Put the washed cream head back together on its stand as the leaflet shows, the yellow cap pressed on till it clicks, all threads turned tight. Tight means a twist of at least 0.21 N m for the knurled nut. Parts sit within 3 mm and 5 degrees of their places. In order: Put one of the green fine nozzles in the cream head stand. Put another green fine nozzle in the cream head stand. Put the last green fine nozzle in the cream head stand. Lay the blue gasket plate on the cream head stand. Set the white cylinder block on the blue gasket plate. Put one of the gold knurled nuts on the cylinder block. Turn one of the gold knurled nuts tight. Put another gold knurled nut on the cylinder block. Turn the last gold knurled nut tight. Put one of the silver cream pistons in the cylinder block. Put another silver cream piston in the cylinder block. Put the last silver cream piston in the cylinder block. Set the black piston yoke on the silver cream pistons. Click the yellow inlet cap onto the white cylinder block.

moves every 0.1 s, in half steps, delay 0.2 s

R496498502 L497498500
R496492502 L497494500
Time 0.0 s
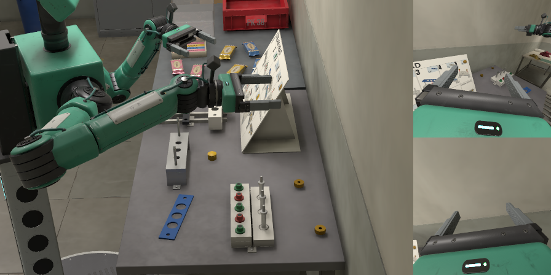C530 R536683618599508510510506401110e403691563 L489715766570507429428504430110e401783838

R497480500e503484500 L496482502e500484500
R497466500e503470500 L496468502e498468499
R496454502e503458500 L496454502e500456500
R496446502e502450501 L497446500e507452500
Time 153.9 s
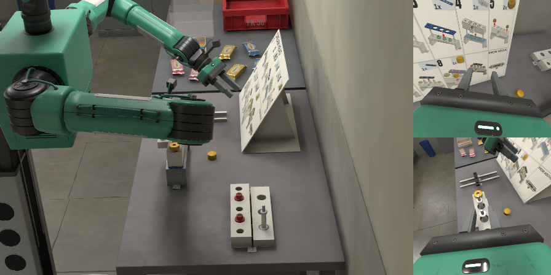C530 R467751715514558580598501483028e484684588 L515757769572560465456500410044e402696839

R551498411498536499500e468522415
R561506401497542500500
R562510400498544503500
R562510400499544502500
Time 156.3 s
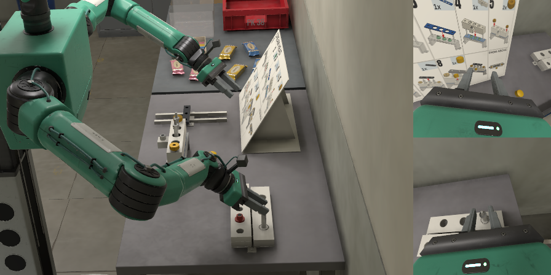C530 R529775625576565503503501400028e457700545 L515757768572560465456500410044e402696839

hold
R498498499500500500472
hold
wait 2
R498496499
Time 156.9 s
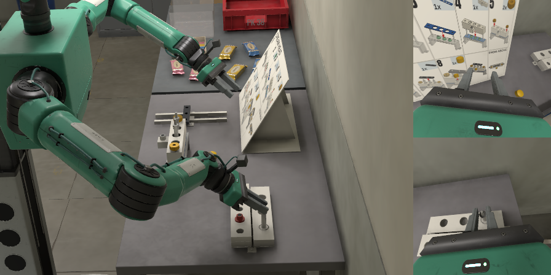C530 R529775625576565503503501400007e457700545 L515757768572560465456500410044e402696839

R498478499
R496458502
R488448513500492500500
R476448530500480500500
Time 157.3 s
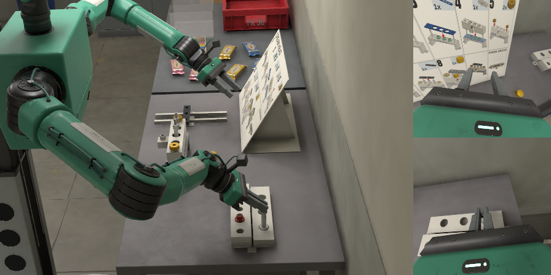C530 R529772625576565503503501400007e457698544 L515757768572560465456500410044e402696839

R459448554500470500500
R446448575501462498500
R437452588501458498500e513470512
R433456590500458500500
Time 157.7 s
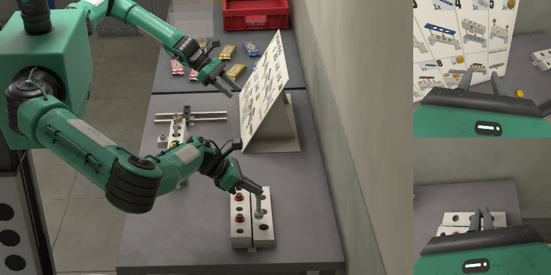C530 R523761634575565515519501402007e456692543 L515757768572560465456500410044e402696839

R429458592500456500500
R430460590500456500500
R429460592500456500500
R427462591500456500500
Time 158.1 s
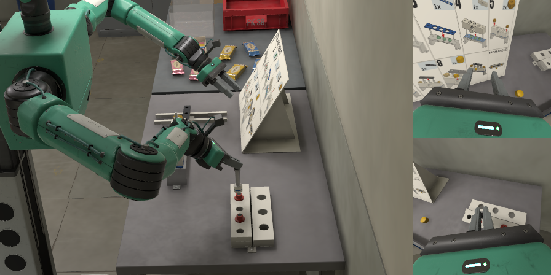C530 R509752653566565538549501413007e460686546 L515757768572560465456500410044e402696839

R427464591500458500500
R427466591500458500500
R425466591502456501500
R423470590502456501500
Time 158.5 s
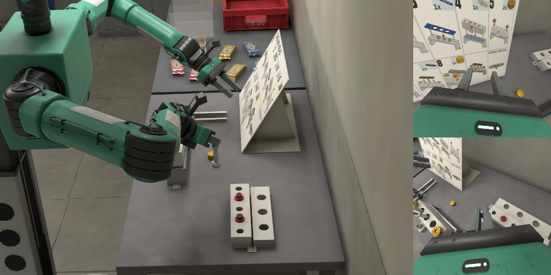C530 R494744673552565556573500432007e467679555 L515757768572560465456500410044e402696839

R423474590500456500500
R424482588500458500500
R426496585500460500500
R435510574503464500500
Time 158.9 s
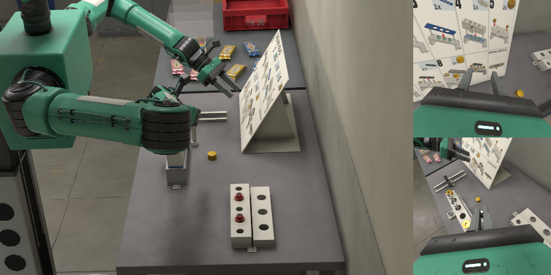C530 R479739693531565569591501459007e476670571 L515757768572560465456500410044e402696839

R454526551503470500500
R472532525500478500500
R488522506500488500500
hold
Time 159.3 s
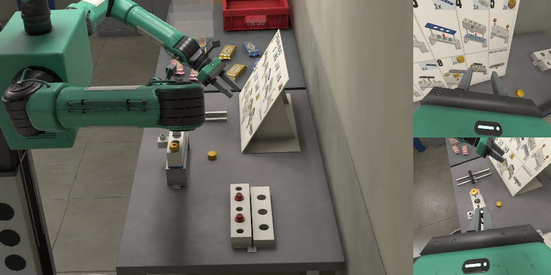C530 R467742707513564575598501482007e481671583 L515758769572560465456500410044e402696839

hold
hold
R497504498
R497510498
